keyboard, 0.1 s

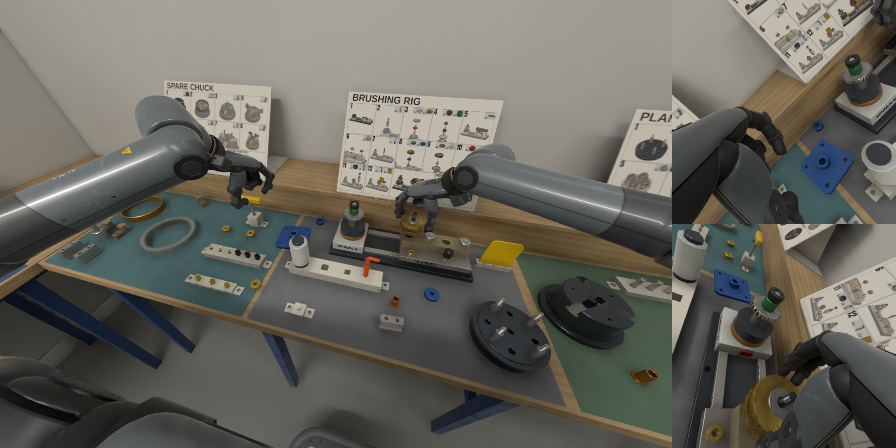R 212 399 466, 1 100 1, -71 0 70, 65, tips 16 4 123, 27 86 125, 6 86 124, -14 43 56. L -196 315 441, 0 100 -1, -44 0 -90, 25, tips 17 -18 108, 27 -75 109, 6 -44 75, -13 -40 67. Base. Head 15 42. Camera 1400, 0 67 74, 100 0 0

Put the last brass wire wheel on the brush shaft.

R> r2 z2 thumb 0 -1 0 index 0 2 0 middle 0 2 0 L> d21 f6 w1 k1 e2 l1 z4
